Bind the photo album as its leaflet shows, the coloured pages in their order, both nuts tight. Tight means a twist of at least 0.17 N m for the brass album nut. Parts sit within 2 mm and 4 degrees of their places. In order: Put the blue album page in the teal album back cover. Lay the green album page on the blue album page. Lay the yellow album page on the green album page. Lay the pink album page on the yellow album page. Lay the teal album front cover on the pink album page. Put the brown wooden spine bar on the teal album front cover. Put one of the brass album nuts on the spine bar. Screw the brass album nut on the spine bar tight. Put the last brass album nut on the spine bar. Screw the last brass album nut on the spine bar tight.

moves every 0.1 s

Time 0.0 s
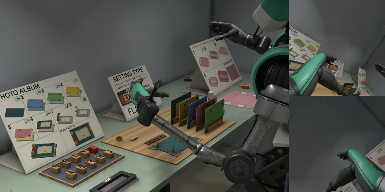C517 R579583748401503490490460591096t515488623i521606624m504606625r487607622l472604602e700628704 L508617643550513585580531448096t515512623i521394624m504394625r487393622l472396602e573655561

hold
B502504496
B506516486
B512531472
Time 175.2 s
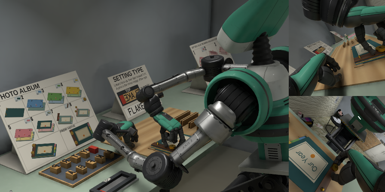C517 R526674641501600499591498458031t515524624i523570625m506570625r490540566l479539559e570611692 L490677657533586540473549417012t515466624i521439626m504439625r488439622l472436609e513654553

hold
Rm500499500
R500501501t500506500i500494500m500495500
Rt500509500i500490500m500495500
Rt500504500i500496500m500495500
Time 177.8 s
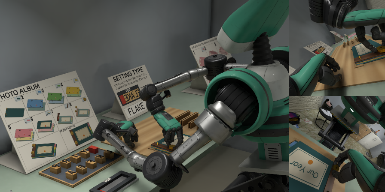C517 R527674642501600499577499436016t514532623i524562625m505565625r490543556l478542551e574611697 L490677657533586540473549417012t515466624i521439626m504439625r488439622l472436609e513654553

R499500501500506500500t504519493
R499500500500504500500
Lt497518502
hold
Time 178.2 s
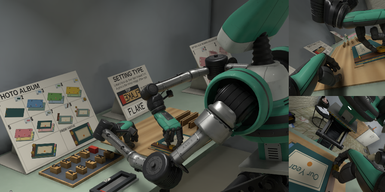C517 R527674642501600499573499432016t514532623i524562625m505565625r490543556l478542551e575611698 L490677657533586540473549417012t515467624i521439626m504439625r488439622l472436609e513654553

hold
R499500501500503500500
R499500501500506500500
R499500501500507500500
R499500500500507500500
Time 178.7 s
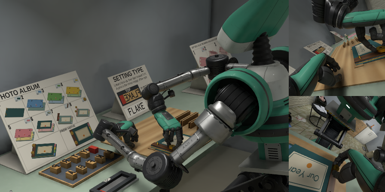C517 R527674642501600499569499428016t513532623i524562625m505565625r490543556l478542551e576612699 L490677657533586540473549417012t515467624i521439626m504439625r488439622l472436609e513654553

R498500500500507500500
R499500500500506500500
R499500500499504500500 Lt497517503
Rt507519493
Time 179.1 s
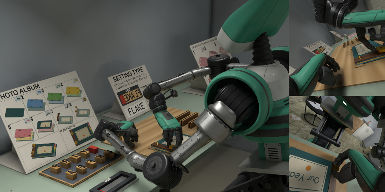C517 R527674642501600499564499423016t513532623i524562625m506565625r490543556l478542551e578612701 L490677657533586540473549417013t515467624i521439626m504439625r488439622l472436609e513654553

hold
hold
R499500501500503500500e500496501 Lt497517502
R499500501500506500500
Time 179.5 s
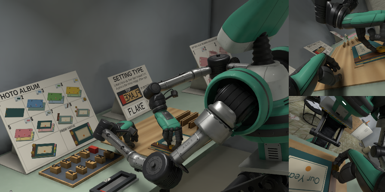C517 R527674642501600499561499421016t514532623i524562625m506565625r490543556l478542551e578612701 L490677657533586540473549417012t515466624i521439626m504439625r488439622l472436609e513654553

R499500501500507500500
R499501501500507500500
R499500500500507500500
R498500500500507500500
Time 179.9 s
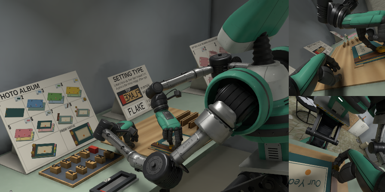C517 R527674642501600499554499416014t519533623i523561625m506565625r490543556l478542551e580611703 L490677657533586540473549417012t515467624i521439626m504439625r488439622l472436609e513654553

Rt500520493i499491497m500486494
hold
R497500500500501500500 Lt498517502
hold
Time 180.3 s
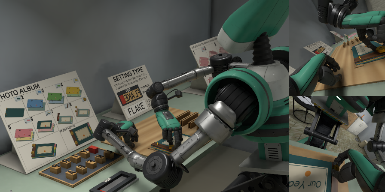C517 R527674642501600499552499414014t518533623i524560625m506565625r490543556l478542551e581611703 L490677657533586539473549417012t515467624i521439626m504439625r488439622l472436609e513654553

Rt499519493i498492497m499487494
Rt499514495i498494498m500490496
Rt500505499i499498500m500496499
Rt500499500i500501500m501500500
Rt500499500i500501500m500501500
Rt500498500i500501500m500502500
Rt500498500i500501500m500502500
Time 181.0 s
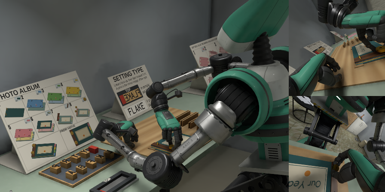C517 R527674642501600499551499414019t519531624i524563625m506567625r490543556l478542551e581611703 L490677657533586540473549417012t515466624i521439626m504439625r488439622l472436609e513654553

R499501501t499495500i500505500m500504500r500499501l500499501 Lt498517502
Rt498494501i500506500r500497503l500500503
Ri499507500m500501500r500498506l500499503
Rt498497500i499503500r500499504l501498506
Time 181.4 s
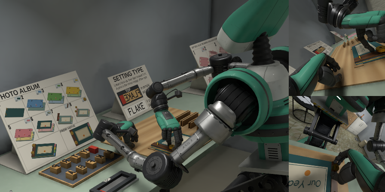C517 R527674642501600499551499414029t517525624i524569625m507571625r490540559l478541553e581611703 L490677657533586540473549417012t515466623i521439626m504439625r488439622l472436609e513654553

Rr500500503
Rt498499500i500499500r500500502l500500503
Rr500500502l500500502
Rr500500502 Lt497516503
Rr500500502
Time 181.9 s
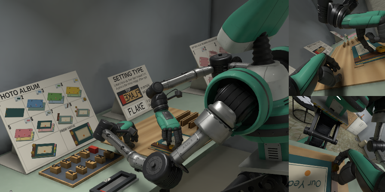C517 R527674642501600499551499414031t515524624i524570625m506570625r490540564l478539559e581611703 L490677657533586540473549417012t515466624i521439626m504439625r488439622l472436609e513654553

R499500500500498500500r500500502l501500501
R499500500500488500500r500500502
R498500500500477500500
R498500500500470500500e479497480
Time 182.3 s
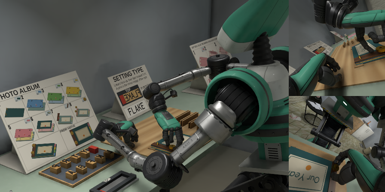C517 R527674642501600499564499423031t515524624i524570625m507570625r490540566l479539560e578612700 L490677657533586540473549417012t515466624i521439626m504439625r488439622l472436609e513654553

R498500500500468500500
R499500500500467500500
R499501499500469499500
R499501499501480499500e489496485
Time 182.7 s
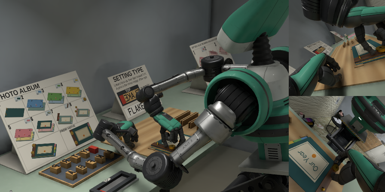C517 R526674642501600499593498463031t515524624i524570625m507570625r490540566l479539560e570611692 L490677657533586539473549417012t515466624i521439626m504439625r488439622l472436609e513655553

R499500500501492500500
hold
R500501501500500500500
Rt500503500i500498500m500497500
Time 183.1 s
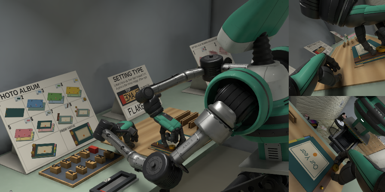C517 R527674642501600500594499466031t515524624i524570625m507570625r490540566l479539560e569610690 L490677657533586540473549417012t515466624i521439626m504439625r488439622l472436609e513654553

Rt500508500i500492500m500491500
R499500500t500503500i500498500m500498500
Rt501512497i499495499m500495498r500500498l500500498 Lt497517503
Rt502519493i499492497m499491495r500500497
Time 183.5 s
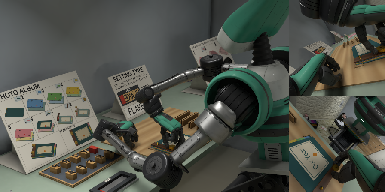C517 R526674642501600500594499466019t515531624i523565625m507565625r490540565l479539559e569610690 L490677657533586540473549417012t515466624i521439626m504439625r488439622l472436609e513654553

Rt501515495i499493498m499493497l501500497
Rt502514496i499493498m499492497r500500497 Lt497517502
R500500501500501500500t502515495i499493498m500491497r500500497l501501497
Rt502517495i499491498m500490497
R499500500500502500500t502519494i499491497m500489496r500500497l500500498
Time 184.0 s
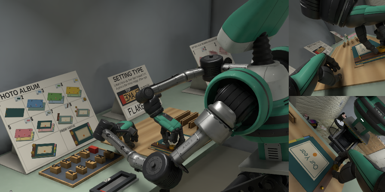C517 R527674642501600500594499465017t515532623i524563625m506564625r490540561l479540555e569610691 L490677657533586540473549417012t515466624i521439626m504439625r488439622l472436609e513654553

R499500500500503500500l500500498 Lt497518502
R499500501500506500500r500501497l500500498
R499500501500508500500t503522492i498490497m500488495l500501498
R499500501500509500500t504525490i498489496m499487494r500501498l500501498
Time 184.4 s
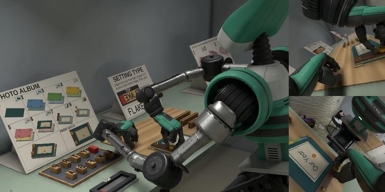C517 R526674642501600500591499458016t514532624i524563624m506564625r490541558l479540553e570610692 L490677657533586540473549417012t515466624i521439626m504439625r488439622l472436609e513654553

R500500501499509500500t505526489i498488496m499486494r500501499
R500500500499509500500r500501499l500501499
R499500500500509499500r500501499
R499500500500509499500
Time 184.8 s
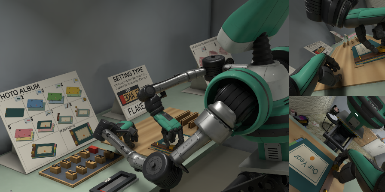C517 R527674642501600500585499448016t512532623i524562624m506565625r490542556l478542551e572611694 L490677657533586540473549417013t515467624i521439626m504439625r488439622l472436609e513654553

R499500500500508500500
Rt508526490r499501499
R499500500500502500500
hold
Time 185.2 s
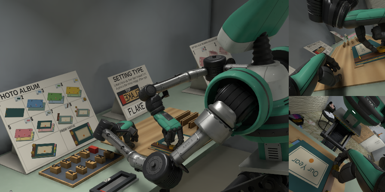C517 R527674642501600500581499442015t516533623i524561624m506565625r490542556l478542551e573612695 L490677657533586539473549417013t515467624i521439626m504439625r488439622l472436609e513654553

Rt503525490i498490497m500485493r500501500
Lt497516503
R499500499500503500500
R499500499500505500500e502497503
R499500500499506500500 Lt497517502
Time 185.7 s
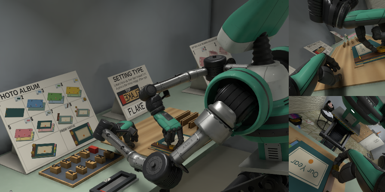C517 R527674642502600500579499439015t516533623i524561624m507565625r490543556l478542551e573611696 L490677657533586540473549417012t515466624i521439626m504439625r488439622l472436609e513654553

R498500500499506500500
R498500499500506500500
R499500499500506500500
hold
